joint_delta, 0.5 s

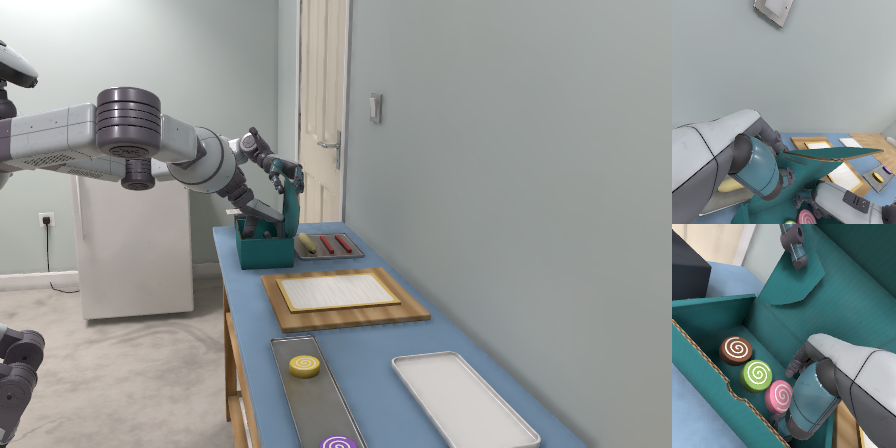R joints -35 141 57 105 58 -53 73, 825 -145 32, 1 -9 -100, 99 11 0, 45, tips 21 13 153, 21 103 155, 9 54 92. L joints 104 30 -55 75 101 -53 31, 914 -20 181, -29 -80 -53, -95 32 3, 1, tips 27 -46 151, 32 -69 153, 6 -66 154. Torso joints 275. Base. Camera 459 -1631 531, 35 90 -26, 94 -35 3

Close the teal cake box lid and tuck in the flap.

R550467518553484467517501t500500500i500500500m500500500 L495498495495497500497499t499474489i498517492m501511495 T501 B500500500
